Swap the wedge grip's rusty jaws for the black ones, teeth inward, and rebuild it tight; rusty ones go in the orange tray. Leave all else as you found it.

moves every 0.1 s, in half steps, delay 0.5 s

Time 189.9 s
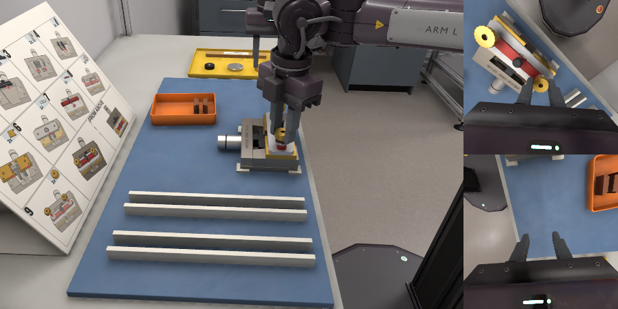C535 R524584460500600500400500505042e612530457 L527590391500600500541500409027e606529352

L501498498500616500500
L501498498499616502500
L501498498499616502500
L501498498500616500500
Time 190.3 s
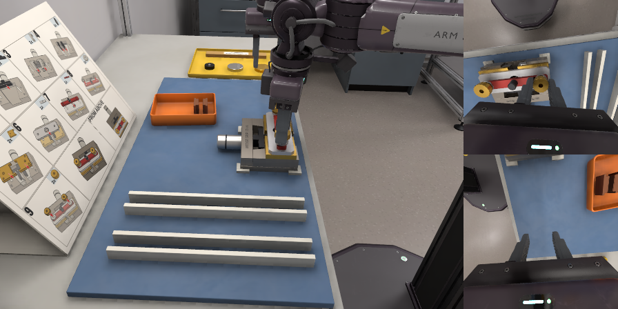C535 R524584460500600500400500505042e612530457 L527590391500600500454500411027e608530350

L501498498500616500500
L501500498499614502500
L501500498499614502500
L501500498500616500500
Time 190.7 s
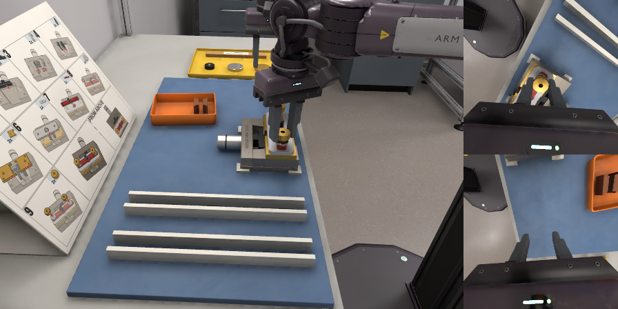C535 R524584460500600500400500505042e612530457 L527590391500600500405500470027e607530350

L501500498500616500500
L501500498499616502500
L501500498499616502500
L501500498500614500500e480496496
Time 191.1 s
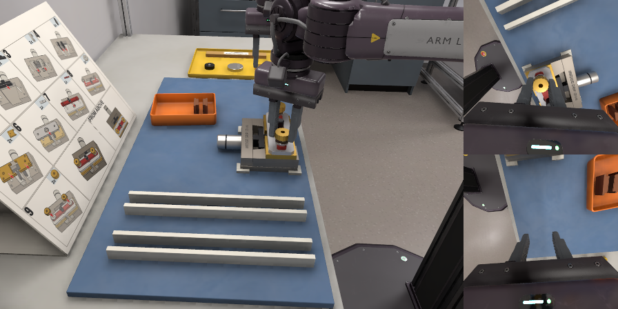C535 R524584460500600500400500505042e612530457 L527590391500600500423500564027e603529350

L501500498500616500500e494498498
L501500498500616500500e492498494
L501500498500610500500e487498495
L501498498500592500500
